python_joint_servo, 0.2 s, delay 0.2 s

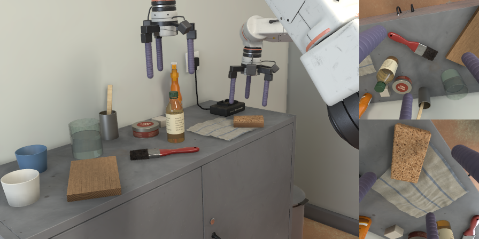R joints 103 62 78 89 -51 -102 -35, 655 -401 105, 7 6 -100, -100 -4 -7, 116. L joints 143 -7 25 68 17 -90 53, 663 7 275, 0 0 -100, 0 100 0, 116. Torso joints 752. Camera -47 780 447, 63 -72 -29, -76 -65 -5
right.servo_j([1.798, 1.085, 1.363, 1.549, -0.898, -1.778, -0.610])
right.gripper.move(0.116)
left.servo_j([2.504, -0.130, 0.436, 1.191, 0.302, -1.574, 0.932])
left.gripper.move(0.116)
torso.move(0.752)

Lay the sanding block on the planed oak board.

right.servo_j([1.762, 1.138, 1.428, 1.547, -0.956, -1.772, -0.655])
left.servo_j([2.503, -0.130, 0.435, 1.194, 0.299, -1.569, 0.930])
torso.move(0.754)
